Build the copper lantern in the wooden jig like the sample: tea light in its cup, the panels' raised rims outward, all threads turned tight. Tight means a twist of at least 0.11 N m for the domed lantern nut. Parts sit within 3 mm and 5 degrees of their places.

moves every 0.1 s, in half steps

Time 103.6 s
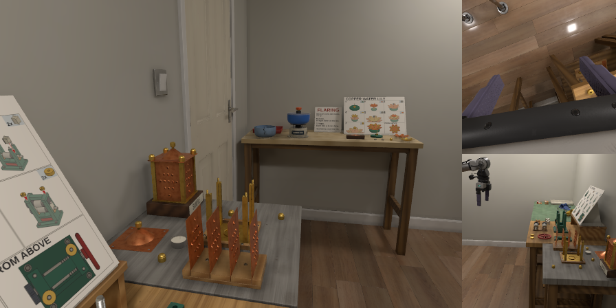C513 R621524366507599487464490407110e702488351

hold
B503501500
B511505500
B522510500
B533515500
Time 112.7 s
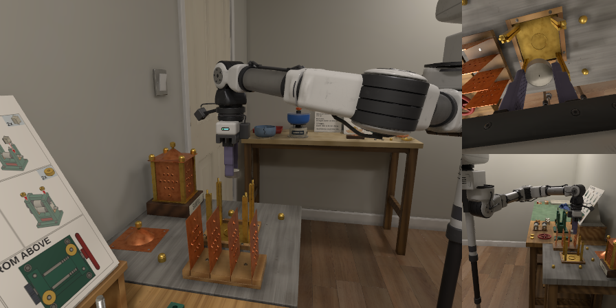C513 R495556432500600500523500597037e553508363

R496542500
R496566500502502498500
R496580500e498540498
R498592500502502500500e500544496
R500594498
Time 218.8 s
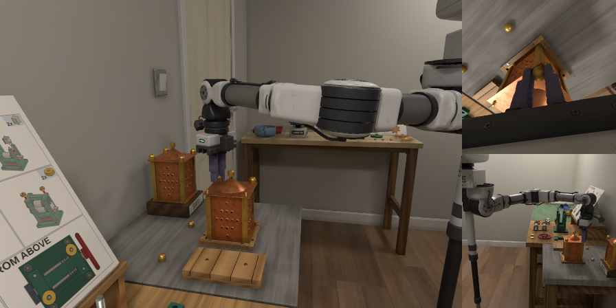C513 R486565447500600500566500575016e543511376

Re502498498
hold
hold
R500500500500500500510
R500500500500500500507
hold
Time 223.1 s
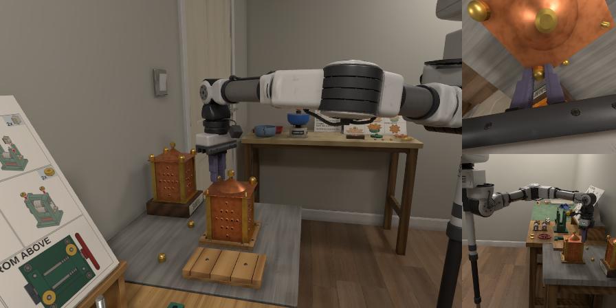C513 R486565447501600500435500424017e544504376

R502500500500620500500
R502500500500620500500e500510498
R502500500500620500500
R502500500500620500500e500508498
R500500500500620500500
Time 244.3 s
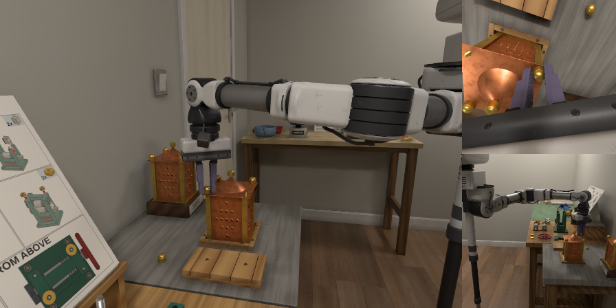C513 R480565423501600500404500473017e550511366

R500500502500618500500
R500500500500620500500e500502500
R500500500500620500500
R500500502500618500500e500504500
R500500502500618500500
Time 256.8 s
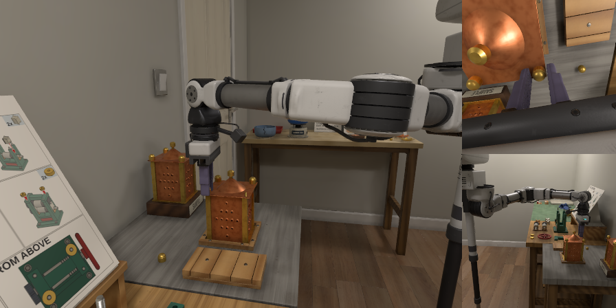C513 R480565424500600500482500402020e550510366

hold
hold
R500500500500522500500
R500500500500562500500e500500500
R500500500500594500500
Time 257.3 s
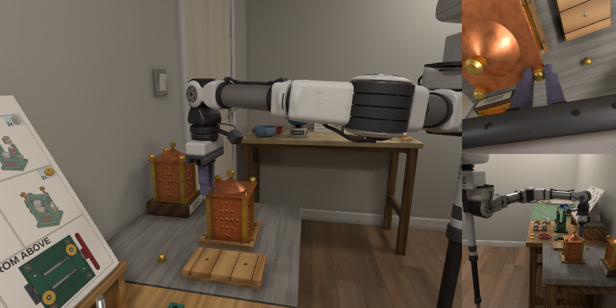C513 R480565424500600500455500410017e550510366

R500500500498606500500e500502500
R500500500498608500500
R500500500500608500500e500502500
R500500500500608500500
R500500500500608500500
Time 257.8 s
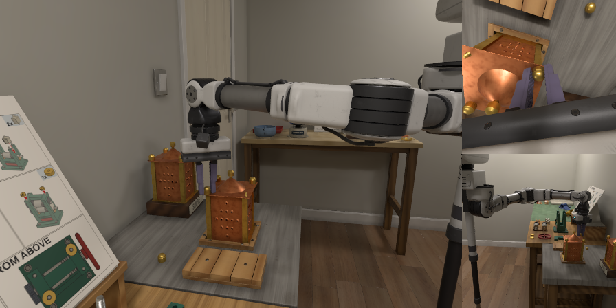C513 R480565424501600500401501484017e550511366

R500500500500606500500e502504498
R500500500500606500500
R500500500500608500500e500500500
R500500500500610500500
R500500500500586500500
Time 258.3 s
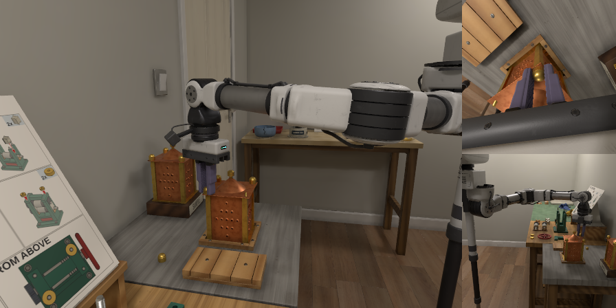C513 R480565423501600500429501570017e550512366

R500500500500544500500
R500500500500514500500
hold
hold
R500500500500530500500e500496500
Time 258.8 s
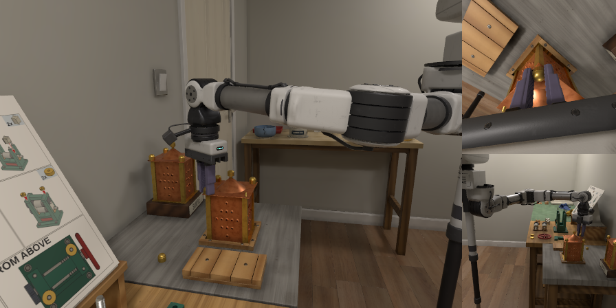C513 R480565423501600500438500578017e550513366

R500500500500558500500
R500500500500574500500
R502500500500570500500e500500500
R500500500500546500500
hold
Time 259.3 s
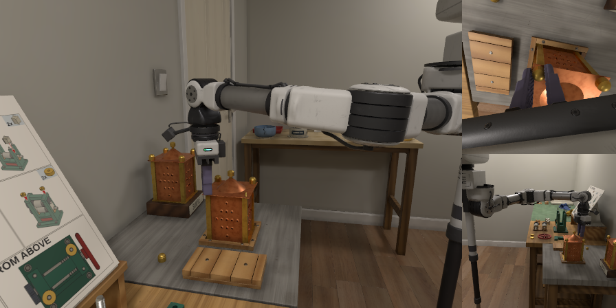C513 R480565424501600500484500599017e550513366

hold
hold
R500500500500500500517
hold
hold
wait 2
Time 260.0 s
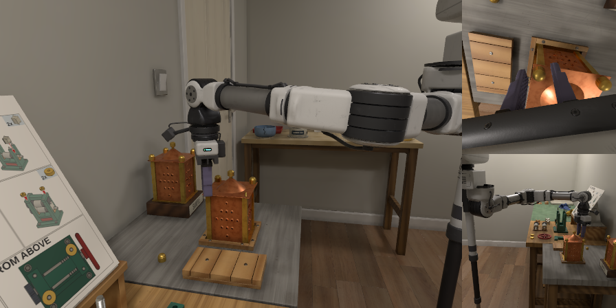C513 R480565423501600500484500599034e550513366

hold
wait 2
R500482500500482500500
R498464498500460500500
R489460489500438500500e497476506
R476476480500422500500e495482509
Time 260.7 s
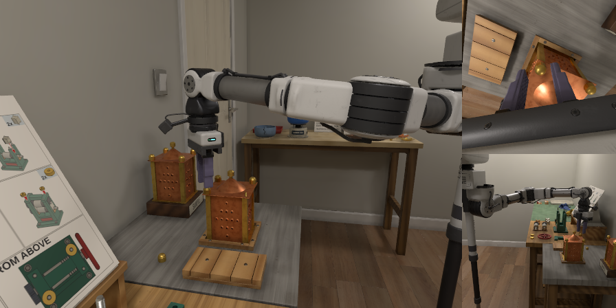C513 R479560423501600500461500592034e550510366

R458512468500410500500e495498509
R450546461500404500500e491516511
R445568456500402500500e486530516
R445570458500402500500e486536518
R445570458500400502500e480538522
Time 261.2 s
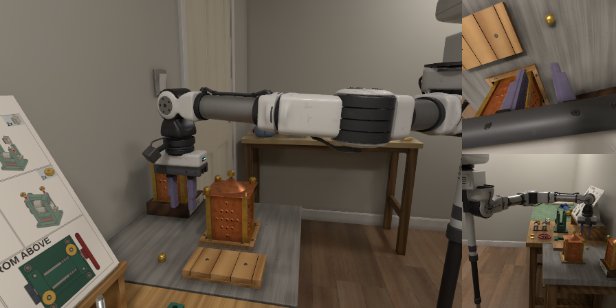C513 R466572412501600500403501524034e547514370

R445568458498402502500e483532526
R449566459498408500500e481532532
R454558465500418500500e480530534
R469548475500436502500e488524521
R483538488500454502500e493520513
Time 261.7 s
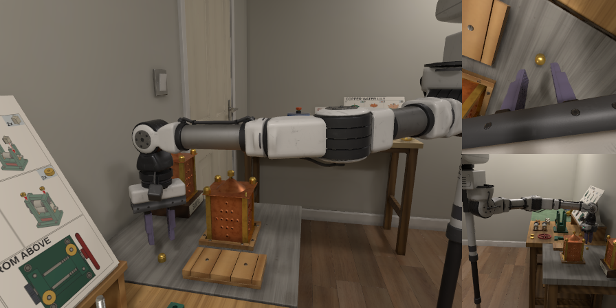C513 R455586404501600500409501458034e542522377

R493520495500476502500
R498508500500492500500
hold
hold
R502520500
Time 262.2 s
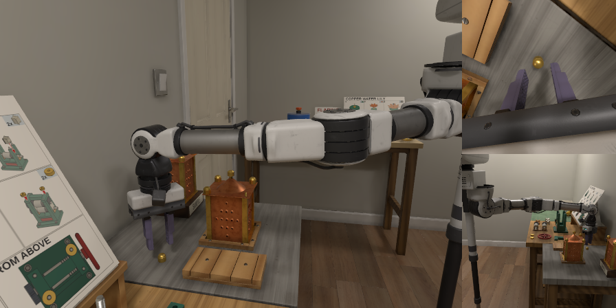C513 R455589404501600500414501449034e542524378

R502538498
R502546498498500500500
R500536500
R502522502500500502500
hold
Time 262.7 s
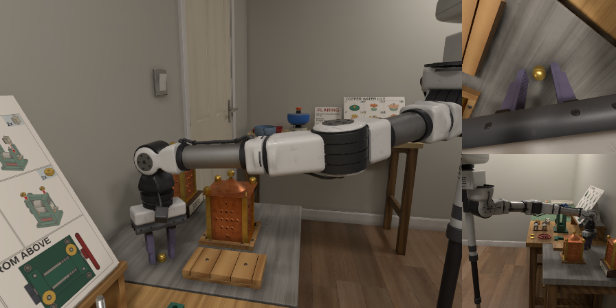C513 R455598404500600500414500449034e542528379

R500500498
hold
R500500500500500500466
R500500500
hold
hold
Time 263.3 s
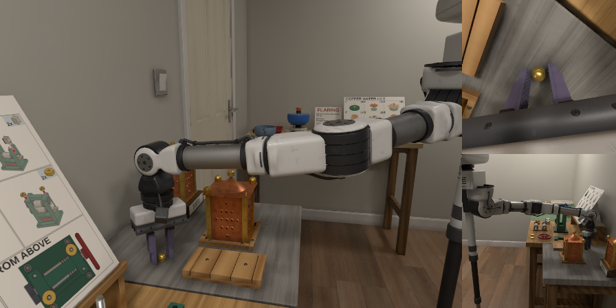C513 R455598403500600500414500449020e542528378

hold
hold
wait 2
R500482500500480500500
R502464502500456500500e501478494
R508442503500430500500e506466485
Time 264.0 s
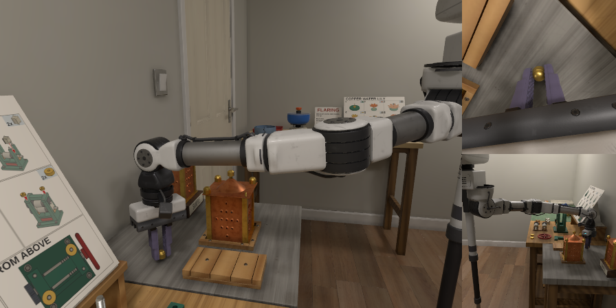C513 R455594403500600500422500437017e542527378

R517430506500412498500e506462483
R531424509502400498500e515464470
R544426513502394498500e524466461
R558436516502392500500e531470452
R567446521500392498500e535472454
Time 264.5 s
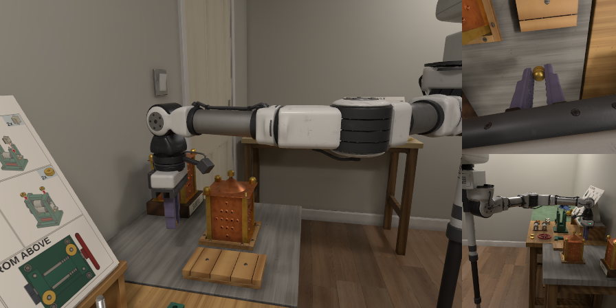C513 R464576406500600500497500400017e547518369

R573456522502392498500e534478456
R577462524502392498500e536478458
R579462524502390498500e536480460
R579462526500390498500e536478464
R579462526500392498500e535474468
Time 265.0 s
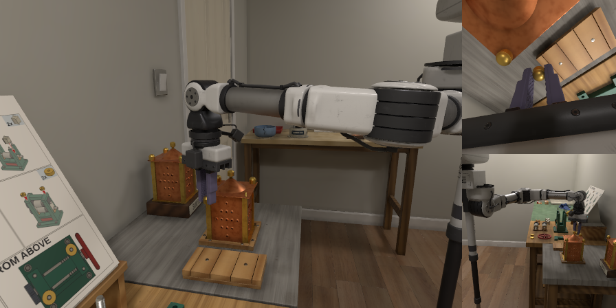C513 R483565412500600500581500441017e556512358

R577466524502394498500e531478473
R573464522502398498500e530472477
R567470521502406498500
R552478517500426500500
R538486514500448500500
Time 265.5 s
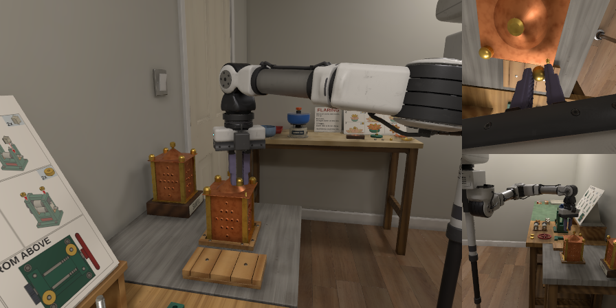C513 R500557417500600500598500520017e564505353

R519494506500472498500
R506498503500488498500
hold
hold
R500512498
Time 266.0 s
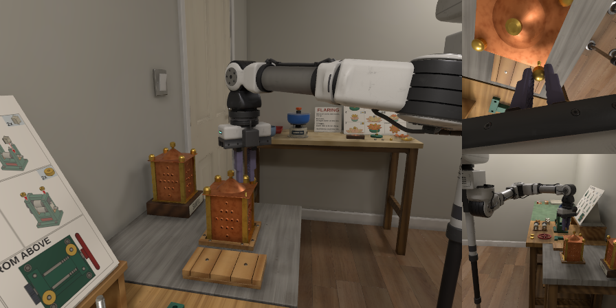C513 R502557418501600500595499533017e564505352

R500522498
R502526498
R500522500
R500520500
R500518500e502504498
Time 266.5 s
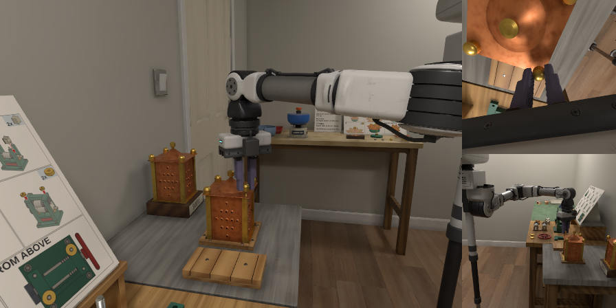C513 R503562418501600500595499532017e564508352

R500518500e502502498
R500514500
R500508500
hold
hold
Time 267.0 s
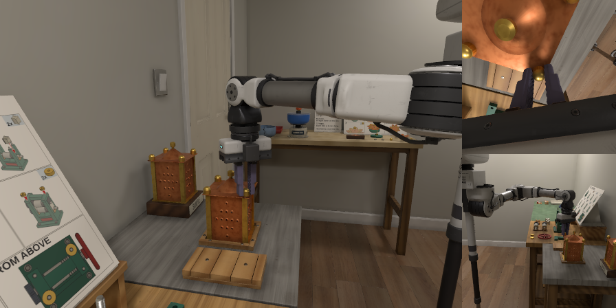C513 R503564418501600500595499532017e565508352

R500506500500550500500
R500506500502598500500e502510498
R500506500502624500500
R500504500500626500500
R500504500500626500500e500514498
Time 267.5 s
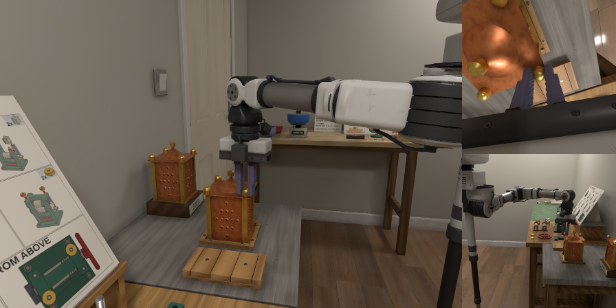C513 R503565418501600500591499458017e565511351

R500504500500626500500
R500504500500628500500e496508502
R500504500500628500500
R500504500500626500500e500506500
R500504500500626500500
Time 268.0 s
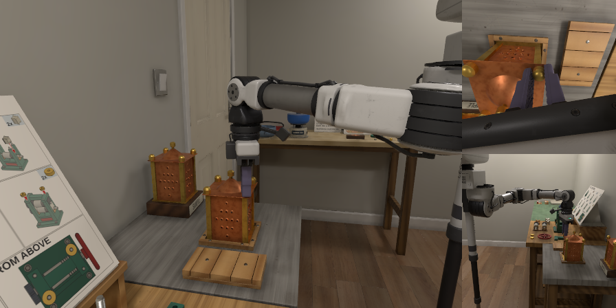C513 R503565418500600500503500400017e564513351

R500504500500626500500e500506500
R500504500500628500500
R500504500498628500500
R500504500498626500500e500508500
R500504500500626500500
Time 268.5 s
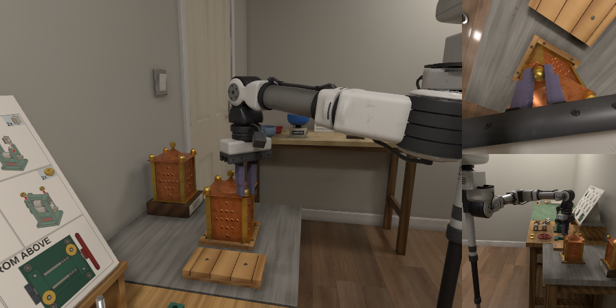C513 R503565418500600500408500462017e564515351

R500504500500626500500e500504500
R500504500500628500500
R500504500500628500500e500504500
R500504500500626500500
R500504500500626500500e500504500
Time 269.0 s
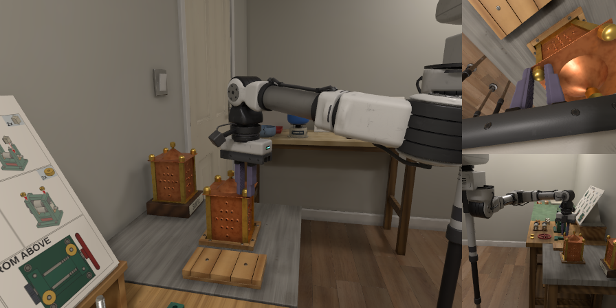C513 R503565418500600501425500566017e564517351

R500504500500626500500
R500504500500626500500
R500504500500624500500e496508502
R500504500498624500500
R500504500498626500500e498500500
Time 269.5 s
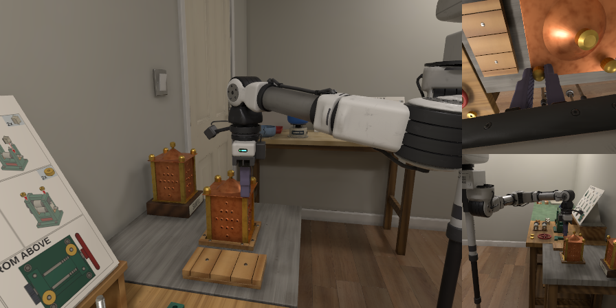C513 R503565418500600500525500597017e564518351

R500504500500618500500
R500502500500576498500
R500502500500532498500
hold
hold
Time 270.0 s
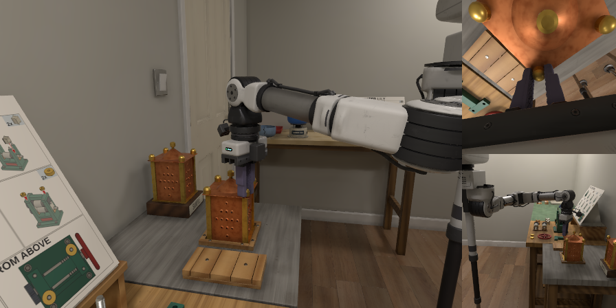C513 R503565418501600500566499575017e564519352

R500504500500498500510
R500504500500498500507
hold
hold
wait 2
R500498500500492500500
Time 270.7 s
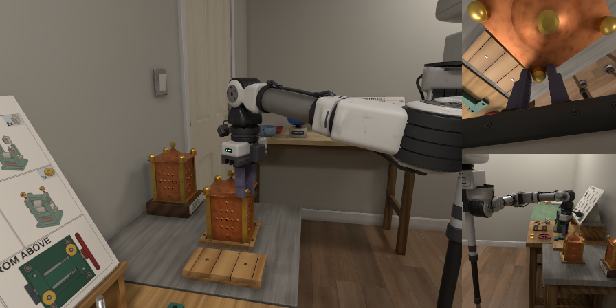C513 R503565418501600500565499576024e564519352

R500498500500454500500e500492498
R500500500500410500500
R500500500500386500500e498494500
R500500500500382500500
R500498500500382500500e500492498
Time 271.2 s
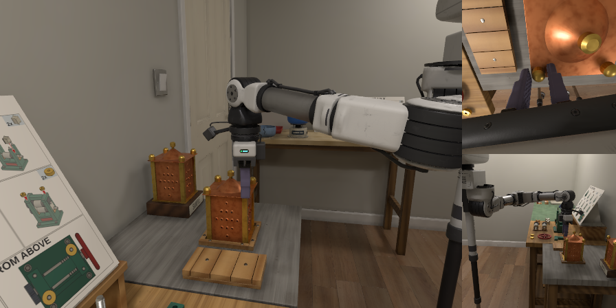C513 R503565418501600500498500600024e564518351

R500500500500382500500
R500498500500380500500
R500500500500380500500
R498500500500382500500
R500500500500382498500
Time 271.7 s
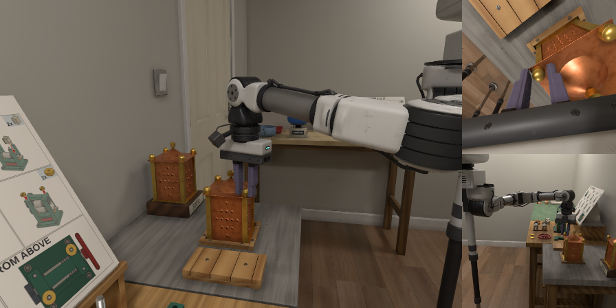C513 R503565418500600500412500548024e564519351

R500500500500382498500
R500500500500382500500
R500500500498380500500
R500500500500380500500
R500500500500382500500
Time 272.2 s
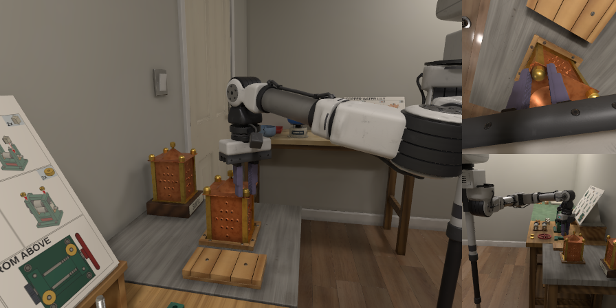C513 R503565418501600500415501448024e564521352

R500500500500382500500
R500500500500382500500
R500502500500380500500
R500500500500380500500
R500500500500382500500
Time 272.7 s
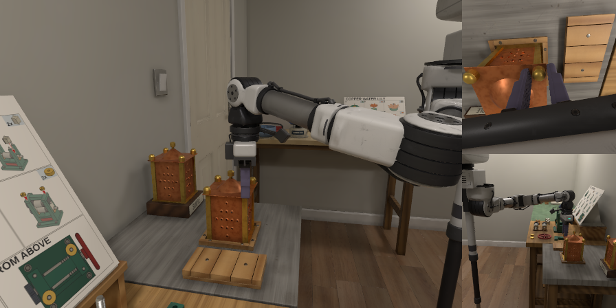C513 R503565418500600500502500400024e563524352

R500500500500382500500
R500500500500382500500
R500500500500380500500
R500500500500380500500
R500500500500382500500
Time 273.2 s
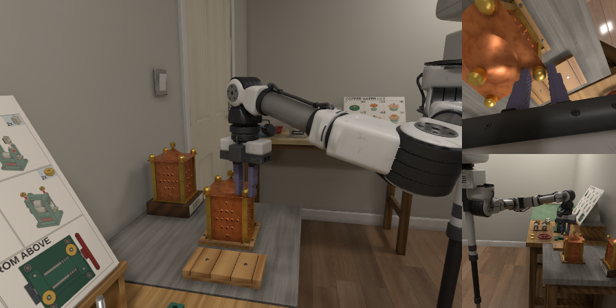C513 R503565418501600500582499443024e563528353

R500500500500382500500
R500500500500382500500
R500502500500388500500
R500500500500428500500
R500500500500470500500
